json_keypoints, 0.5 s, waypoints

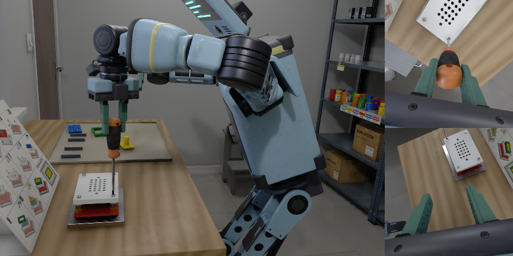R 450 123 309, -2 67 -74, 100 2 -1, 52. L 447 426 253, 1 1 -100, -82 -58 -1, 33. Base. Camera 288 1273 491, -4 -96 -26, -100 3 5
{"right": {"points": [452.3, 42.2, 398.5, 414.0, 122.1, 310.0, 485.8, 123.2, 309.0]}, "left": {"points": [445.7, 425.5, 372.9, 425.8, 411.0, 252.6, 468.7, 441.3, 253.3]}, "base": [0.0, 0.0, 0.000]}

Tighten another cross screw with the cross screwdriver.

{"right": {"points": [452.4, 42.4, 398.2, 414.3, 122.3, 309.6, 486.1, 123.2, 308.6]}, "left": {"points": [446.8, 425.8, 369.9, 439.1, 421.9, 249.8, 457.2, 430.5, 250.0]}, "base": [0.0, -0.1, 0.000]}
